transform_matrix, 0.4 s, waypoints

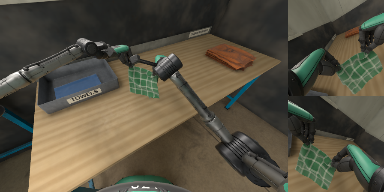R 551 -53 242, 37 12 -92, 91 -22 34, 0, tips 18 39 125, 22 52 126, 7 47 125, -13 47 121, -28 49 109. L 610 67 250, 17 -37 -91, -76 53 -36, 0, tips 17 -40 125, 20 -54 127, 4 -49 126, -13 -47 122, -27 -49 109. Base. Head 0 45. Camera 107 0 568, 67 0 -74, 0 -100 0
right matrix: 0.162 0.915 0.370 0.551 0.968 -0.220 0.122 -0.053 0.193 0.338 -0.921 0.242; gripper: 0.000; thumb: 0.018 0.039 0.125; index: 0.022 0.052 0.126; middle: 0.007 0.047 0.125; ring: -0.013 0.047 0.121; little: -0.028 0.049 0.109
left matrix: -0.620 -0.765 0.175 0.610 -0.761 0.533 -0.368 0.067 0.188 -0.361 -0.913 0.250; gripper: 0.000; thumb: 0.017 -0.040 0.125; index: 0.020 -0.054 0.127; middle: 0.004 -0.049 0.126; ring: -0.013 -0.047 0.122; little: -0.027 -0.049 0.109
base: 0.000 0.000 0.000
head: 0.001 0.781

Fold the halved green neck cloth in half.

right matrix: 0.049 0.894 0.445 0.562 0.981 -0.126 0.146 -0.056 0.186 0.429 -0.884 0.265; thumb: 0.021 0.077 0.103; index: 0.018 0.026 0.113; middle: 0.005 0.038 0.120; ring: -0.013 0.047 0.122
left matrix: -0.545 -0.786 0.292 0.606 -0.819 0.424 -0.386 0.071 0.180 -0.449 -0.875 0.269; thumb: 0.017 -0.060 0.118; index: 0.019 -0.038 0.120; middle: 0.005 -0.044 0.123
